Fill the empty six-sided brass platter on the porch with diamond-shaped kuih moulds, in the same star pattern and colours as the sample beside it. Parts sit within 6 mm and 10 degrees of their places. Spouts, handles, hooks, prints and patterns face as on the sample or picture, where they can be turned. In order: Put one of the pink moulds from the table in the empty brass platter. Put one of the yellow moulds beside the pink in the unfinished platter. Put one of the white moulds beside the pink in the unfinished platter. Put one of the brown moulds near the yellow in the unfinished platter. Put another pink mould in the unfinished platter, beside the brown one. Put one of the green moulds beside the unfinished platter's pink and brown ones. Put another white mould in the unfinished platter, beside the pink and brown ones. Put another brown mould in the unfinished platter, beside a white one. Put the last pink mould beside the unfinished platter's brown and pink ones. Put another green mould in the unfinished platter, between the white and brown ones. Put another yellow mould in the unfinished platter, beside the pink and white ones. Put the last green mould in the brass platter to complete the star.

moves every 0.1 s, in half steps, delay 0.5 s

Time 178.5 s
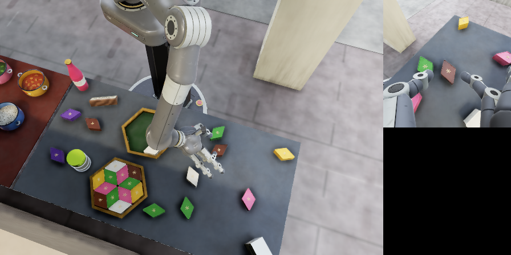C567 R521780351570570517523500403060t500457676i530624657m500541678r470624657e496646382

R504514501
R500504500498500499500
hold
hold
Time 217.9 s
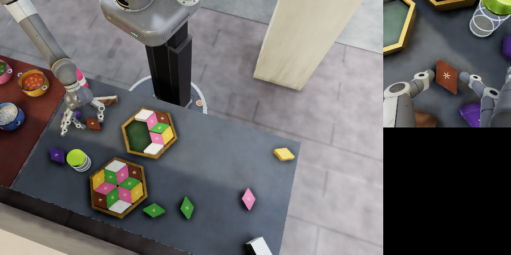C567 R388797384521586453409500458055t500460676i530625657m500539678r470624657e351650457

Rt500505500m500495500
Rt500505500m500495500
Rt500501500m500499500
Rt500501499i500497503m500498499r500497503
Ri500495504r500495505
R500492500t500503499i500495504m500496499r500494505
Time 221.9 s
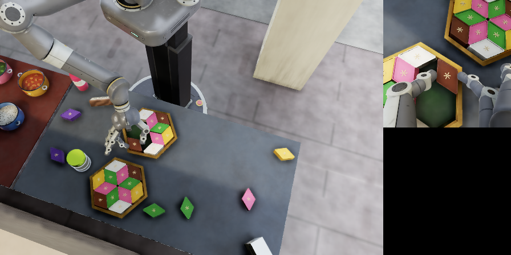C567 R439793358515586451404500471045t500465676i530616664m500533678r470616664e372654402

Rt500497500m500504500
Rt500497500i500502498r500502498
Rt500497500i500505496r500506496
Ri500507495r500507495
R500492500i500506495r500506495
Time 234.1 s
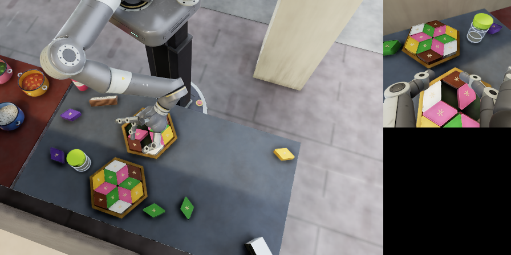C567 R448779351447570453433499574054t500460676i530624657m500538678r470623658e408668374

R529502398501510496500
R527502395499510496500
R527506395499512498500e563536491
R527516404499510498500e571546493
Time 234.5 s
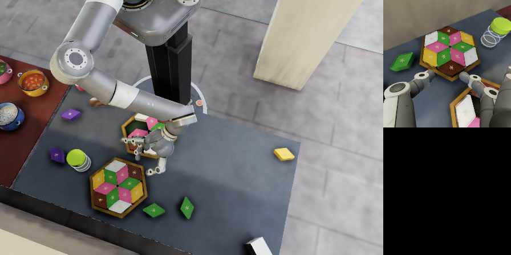C567 R454779327443572459441499580054t500460676i530624657m500538678r470623659e414671372

R522530421499508498500e569548499
R515534446499504498500
R508532473
R501522490496498499500
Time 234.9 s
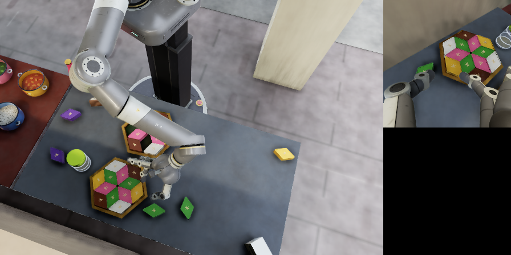C567 R460780304441573466449499586054t500460676i530624657m500538678r470623659e425677369

hold
R499502502
R499500502500500500500
hold
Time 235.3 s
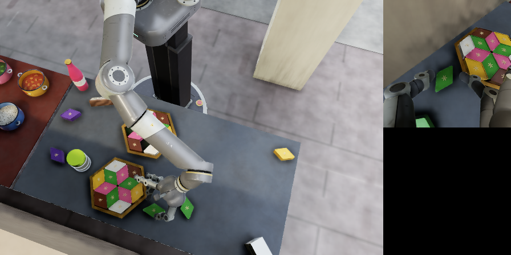C567 R465786289440575471455498589054t500460676i530624657m500538678r470623659e441687368

hold
R500512500
R500526500498500499500
R499534502
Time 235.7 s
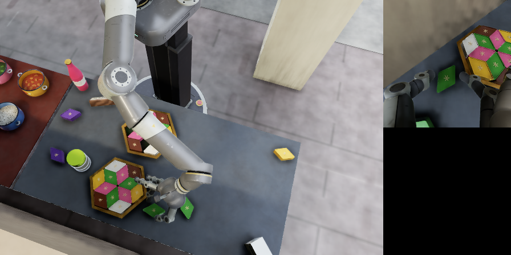C567 R465788289440574470454499589054t500460676i530624657m500538678r470623659e442689368

R498536501
R499530502
R500518500
R500510500
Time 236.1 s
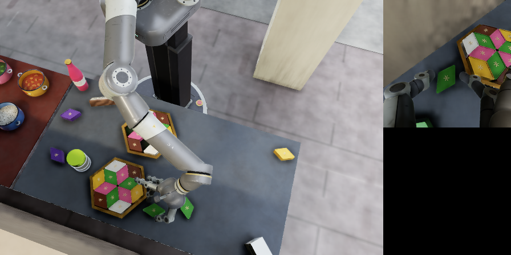C567 R465790289440574470454499589054t500460676i530624657m500538678r470623659e443690368

hold
hold
hold
Rt500505500m500494500r500502498
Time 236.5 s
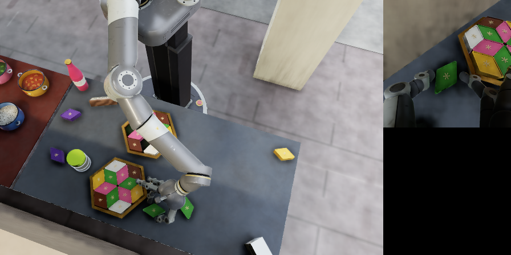C567 R465796289440574469454500589054t500460676i530624657m500538678r470623659e446694370

hold
Rt500505500
Rt500505500m500494500
Rt500501500m500497499
Rt500501500i500498501m500496499r500501499
R500492500i500497503r500499500
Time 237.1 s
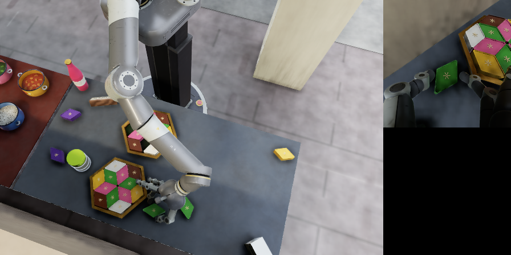C567 R465797289440574469454500589053t500461676i530624657m500537678r470623659e446695370

R500478500i500497503m500497499r500499501
R498456508500496500500t500502499i500494505e467472493
R497434520500490500500i500497502r500502499e440452491
R493428533500484500500e425438493
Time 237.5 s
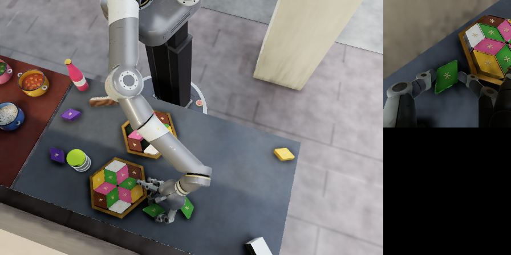C567 R465797289440574469454500589045t500464676i530624657m500533678r470622660e446695370

R489440547500476500500e417440500
R486458558500470500500r500498501e415448507
R486474565502466501500r500497502e415456515
R485484568502466501500e422464520
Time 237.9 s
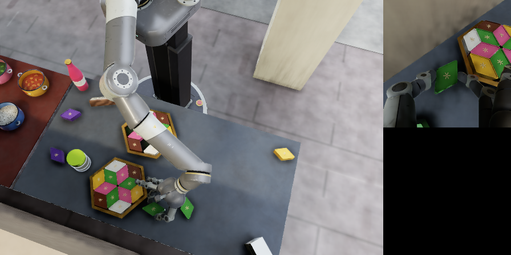C567 R465791290441574468452500588045t500464676i530618663m500532678r470619662e443692369

R485492568502466501500e427474523
R485496567499466502500
R485502568500466500500r500499501
R485500568502464501500
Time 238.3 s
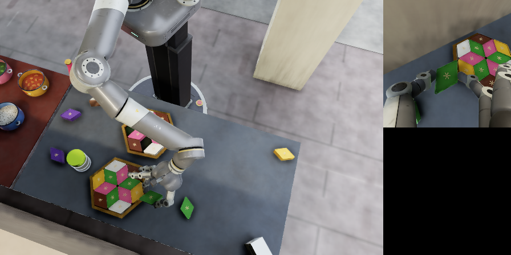C567 R463779300449574456436501576045t500464676i530614666m500533678r470618662e424679369

R485500567502464501500e439484533
R485500567500466500500e440486535
R485500567500466500500e440480537
R484500564500464500500
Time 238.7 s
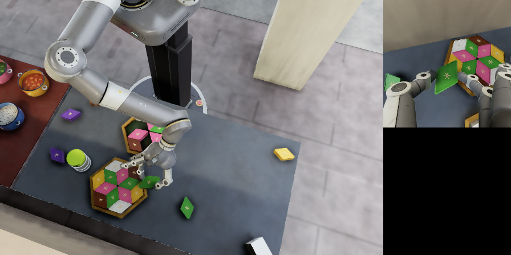C567 R460778315462574444418501557045t500464676i530614666m500533678r470617663e408672374

R484500564500464500500
R484502564502466501500
R484502564502466501500
R486504565500464500500
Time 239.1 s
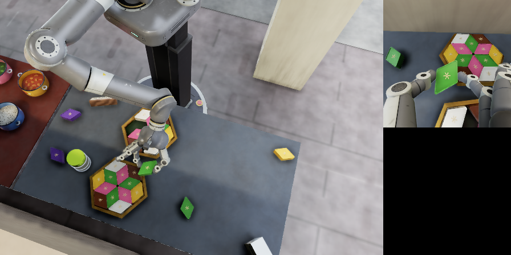C567 R457778330478574436405500532045t500464676i530614666m500533678r470616664e394668381

R484508564501464498500
R485514560501466498500
R487522553500470500500
R491526541500476500500
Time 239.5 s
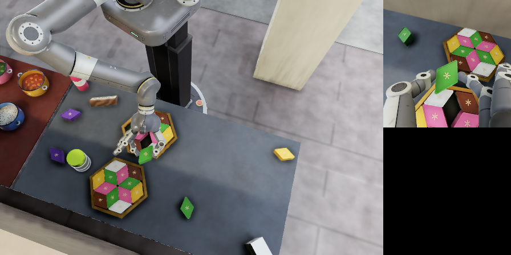C567 R454778344496574433400499506045t500464676i530614666m500533678r470616664e383662389

R495528526500486500500
R497524512
R499512504502498499500
hold
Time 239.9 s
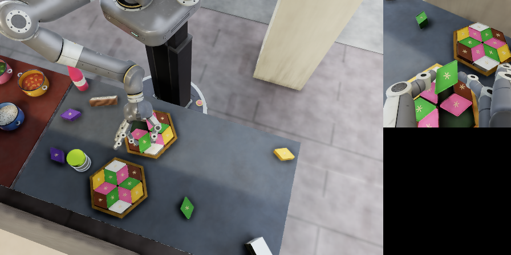C567 R451780358514574434402500479045t500464676i530614666m500533678r470616664e375657398

hold
hold
hold
R500502500499502502500
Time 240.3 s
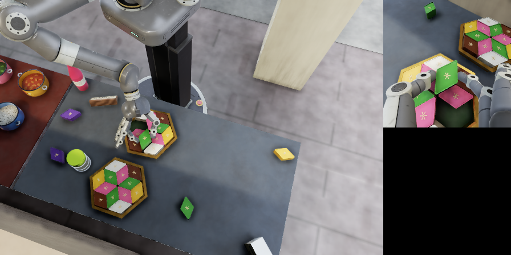C567 R450786363520574436405500470045t500464676i530614666m500533678r470616664e372660401

R499506498
R499510498
R498514499
R500518500
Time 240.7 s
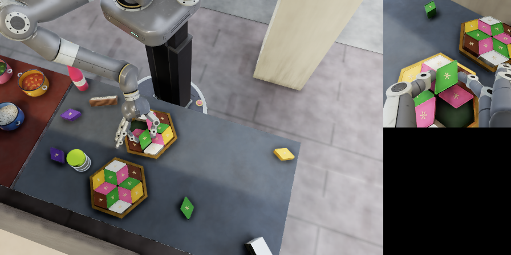C567 R450786362520574436405500470045t500464676i530614666m500533678r470616664e372659401

R500520500
R500512500
hold
hold
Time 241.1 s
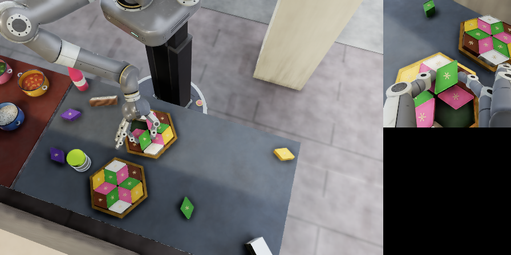C567 R450787362519574436404499471045t500464676i530614666m500533678r470616664e373661400

hold
R500500500t500501500i500503498m500499500
Rt500499500i500501500m500499500
Rt500498500m500502500
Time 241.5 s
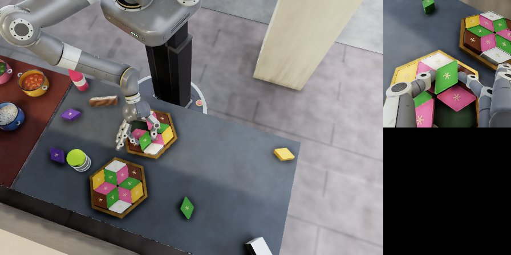C567 R450791362519574436404499471045t500464676i530614666m500533678r470616664e372664400

Rt500497500m500503500
Rt500496500m500504500
hold
hold
Rt500499500i500504497m500502500r500504497
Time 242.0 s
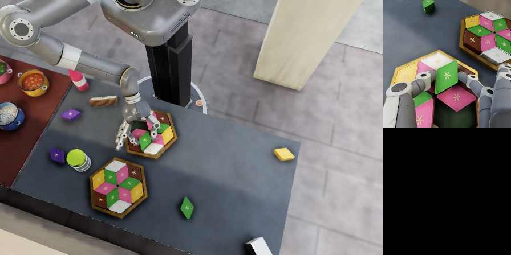C567 R450791362519574436404499471046t500464676i530614666m500533678r470616664e372664400

R502492501i500507494r500506495
R502478501i500508493r500507494
R515464498498496499500i500507494
R538452496498490499500r500503497
R564454493500484500500r500502498
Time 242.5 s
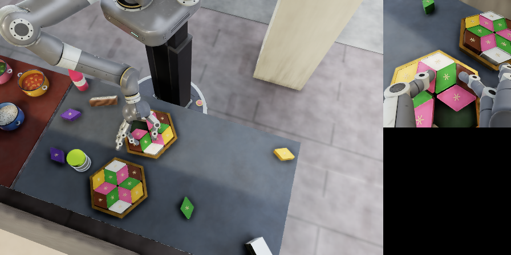C567 R450791362519574436404499471053t500460676i530614666m500537678r470616664e372664400

R586470489500478500500i500501499
R597486488498474499500
R600494491498474499500
R600498491499474498500
